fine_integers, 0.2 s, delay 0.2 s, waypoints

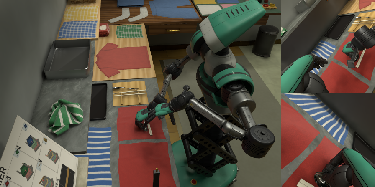R 451 57 29, -1 0 -100, 100 7 -1, 0, tips 15 39 124, 21 51 126, 4 52 125, -13 47 121, -27 49 109. L 365 212 254, -2 0 -100, -90 44 2, 96, tips 15 12 123, 21 -106 124, 4 -106 125, -13 -107 122, -28 -104 102. Base. Camera 544 1078 1210, -6 -75 -66, -100 8 0
45068,5693,2870,-21362,-22990,92,0,1478,3905,12426,2078,5054,12570,391,5171,12543,-1254,4734,12082,-2713,4900,10942,36491,21192,25437,16509,-26506,-140,9600,1506,1199,12309,2111,-10567,12423,398,-10621,12530,-1254,-10689,12154,-2814,-10437,10222,0,0,0

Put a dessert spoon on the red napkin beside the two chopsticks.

45112,5734,2605,-21271,-23108,108,0,1668,5256,11937,2002,4235,12280,447,4825,12373,-1169,4621,12113,-2720,4893,10942,36296,21000,25407,16375,-26602,-141,9600,1503,1197,12309,2111,-10564,12424,398,-10618,12530,-1256,-10691,12154,-2814,-10436,10223,-34,42,1
